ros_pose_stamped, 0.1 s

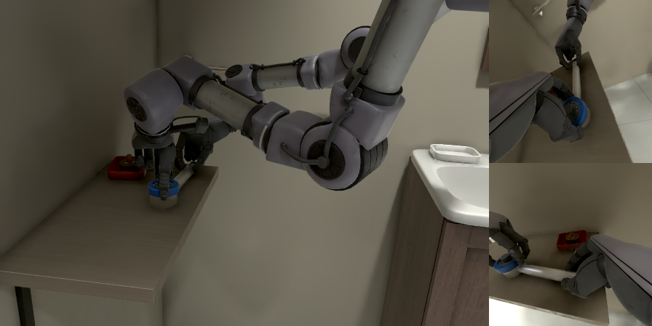R 592 18 20, -31 64 -71, 90 43 0, 14, tips 15 31 124, 21 58 125, 5 61 125, -12 43 56, -28 41 51. L 521 161 40, -1 0 -100, -73 69 1, 59, tips 15 -10 124, 24 -84 126, 5 -84 125, -11 -40 66, -27 -38 59. Base. Camera -115 749 415, 56 -75 -35, -79 -61 4
right_pose: {position: {x: 0.5921, y: 0.0182, z: 0.0205}, orientation: {x: -0.493, y: -0.781, z: -0.205, w: 0.325}}
right_gripper: {position: 0.0139}
right_thumb: {thumb_x: 0.0151, thumb_y: 0.0307, thumb_z: 0.1238}
right_index: {index_x: 0.0214, index_y: 0.0581, index_z: 0.1246}
right_middle: {middle_x: 0.0050, middle_y: 0.0611, middle_z: 0.1252}
right_ring: {ring_x: -0.0118, ring_y: 0.0428, ring_z: 0.0560}
right_little: {little_x: -0.0278, little_y: 0.0406, little_z: 0.0510}
left_pose: {position: {x: 0.5206, y: 0.1609, z: 0.0401}, orientation: {x: 0.396, y: -0.918, z: -0.003, w: 0.003}}
left_gripper: {position: 0.0591}
left_thumb: {thumb_x: 0.0147, thumb_y: -0.0100, thumb_z: 0.1243}
left_index: {index_x: 0.0239, index_y: -0.0840, index_z: 0.1255}
left_middle: {middle_x: 0.0050, middle_y: -0.0841, middle_z: 0.1254}
left_ring: {ring_x: -0.0113, ring_y: -0.0402, ring_z: 0.0657}
left_little: {little_x: -0.0271, little_y: -0.0378, little_z: 0.0591}
base: {forward: 0.0000, left: 0.0000, turn_left: 0.000}

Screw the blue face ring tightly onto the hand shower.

right_pose: {position: {x: 0.5888, y: 0.0190, z: 0.0170}, orientation: {x: -0.493, y: -0.781, z: -0.203, w: 0.325}}
right_gripper: {position: 0.0005}
right_thumb: {thumb_x: 0.0170, thumb_y: 0.0618, thumb_z: 0.1108}
right_index: {index_x: 0.0205, index_y: 0.0408, index_z: 0.1169}
right_middle: {middle_x: 0.0050, middle_y: 0.0449, middle_z: 0.1172}
right_ring: {ring_x: -0.0116, ring_y: 0.0424, ring_z: 0.0560}
right_little: {little_x: -0.0276, little_y: 0.0407, little_z: 0.0510}
left_pose: {position: {x: 0.5200, y: 0.1612, z: 0.0399}, orientation: {x: 0.395, y: -0.919, z: -0.003, w: 0.003}}
left_gripper: {position: 0.0406}
left_thumb: {thumb_x: 0.0157, thumb_y: -0.0169, thumb_z: 0.1243}
left_index: {index_x: 0.0237, index_y: -0.0803, index_z: 0.1256}
left_middle: {middle_x: 0.0050, middle_y: -0.0795, middle_z: 0.1246}
left_ring: {ring_x: -0.0114, ring_y: -0.0402, ring_z: 0.0653}
left_little: {little_x: -0.0271, little_y: -0.0378, little_z: 0.0592}
base: {forward: 0.0001, left: 0.0000, turn_left: 0.000}
